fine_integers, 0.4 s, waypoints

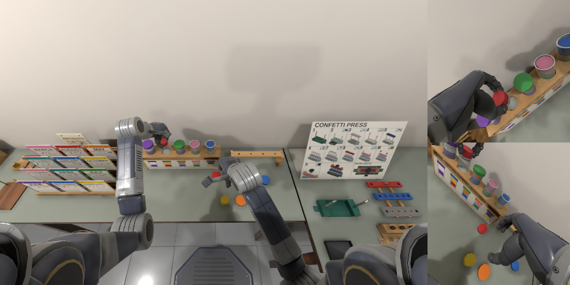R 415 -46 972, 0 0 -100, 98 21 0, 61, tips 15 9 124, 24 85 125, 6 84 125, -10 40 66, -22 39 60. L 573 228 996, 0 0 -100, -99 16 0, 31, tips 15 -22 124, 24 -68 125, 6 -69 126, -10 -42 57, -22 -41 51. Base. Head 0 52. Camera 108 1 1588, 61 0 -79, 0 -100 0
41478,-4551,97239,-19779,-24387,-71,6078,1496,879,12441,2374,8502,12524,589,8413,12484,-983,4014,6587,-2156,3926,5953,57300,22799,99582,20299,-23948,17,3088,1514,-2243,12445,2363,-6751,12526,630,-6912,12564,-982,-4217,5663,-2179,-4141,5127,0,0,0,11,9076

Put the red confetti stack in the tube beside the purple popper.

41479,-4540,98463,-20202,-24026,-50,6090,1505,802,12444,2351,8505,12496,585,8421,12488,-986,4013,6562,-2093,3922,5869,57305,22830,99601,20296,-23940,1,3087,1520,-2129,12445,2376,-6860,12528,631,-7014,12558,-994,-4193,5660,-2109,-4057,5200,2,0,1,-2,9063
